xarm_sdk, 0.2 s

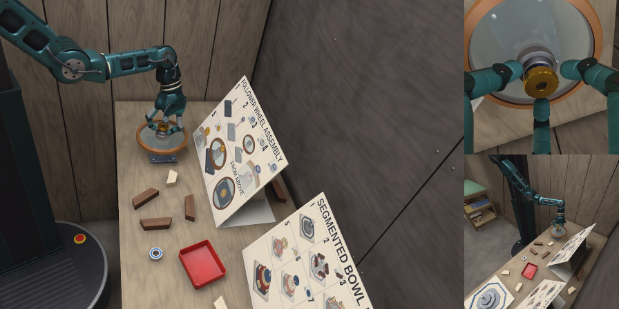R 75 477 115, -20 -7 -98, -91 -35 21, 43, tips 0 -30 152, 26 15 152, -26 15 152. Base. Camera 868 11 876, -52 53 -67, 58 80 18
arm.set_servo_cartesian([75.1, 476.7, 114.8, 167.6, 0.3, -68.9])
arm.set_gripper_position(249)
arm.move_thumb(0.0, -30.1, 152.3)
arm.move_index(25.9, 15.0, 152.1)
arm.move_middle(-25.9, 15.0, 152.2)
base.move(0.0, 0.0, 0.0)

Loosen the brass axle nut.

arm.set_servo_cartesian([74.3, 477.2, 114.6, 167.7, 0.0, -97.6])
arm.set_gripper_position(253)
arm.move_thumb(0.0, -30.4, 152.3)
arm.move_index(26.1, 15.0, 152.1)
arm.move_middle(-26.4, 14.9, 152.1)
